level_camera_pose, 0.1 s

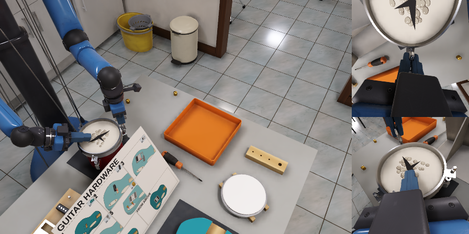R -372 946 668, 86 44 27, 30 0 -95, 0. L -245 916 728, 0 100 0, -32 0 95, 8. Base. Camera 1100, -3 78 63, 100 3 0
R407737417586544527530500405000 L439729432500600500468500595008 B500500500

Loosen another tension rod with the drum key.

R407738417585545527530500405000 L439729432500600500441500580000
